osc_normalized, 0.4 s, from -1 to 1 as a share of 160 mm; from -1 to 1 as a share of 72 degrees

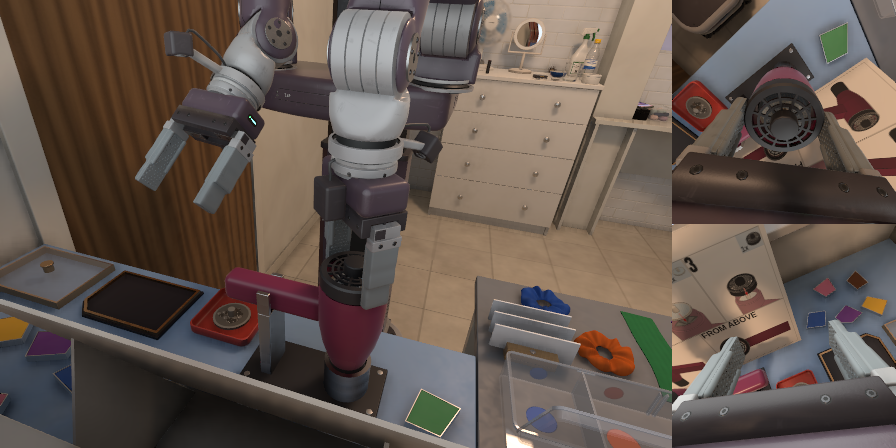R 546 -38 253, 72 -15 -67, -20 -98 0, 94. L 533 181 190, 0 1 -100, 70 71 0, 79. Base. Camera 875 274 443, -83 -29 -48, -35 93 5

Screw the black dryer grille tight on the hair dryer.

[0.000, 0.000, 0.000, 0.000, 0.000, 0.000, -1.00, 0.000, 0.004, -0.003, -0.005, 0.004, -0.651, -0.47, 0.000, 0.000, 0.000]
